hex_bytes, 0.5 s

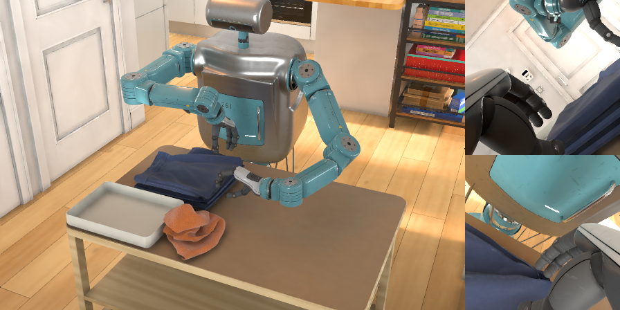R -33 931 1788, -5 99 -9, 67 10 74, 45, tips 15 17 125, 21 77 125, 4 76 125. L -22 955 1564, -68 67 31, 60 75 -28, 30, tips 15 -24 124, 21 -69 125, 4 -69 126. Base. Camera 1829, 0 47 88, 100 0 0

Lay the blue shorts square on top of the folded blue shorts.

8277FD8688BA79138887B800800800800800800800800800800800800800800800B01800800800800800800800800800800800800
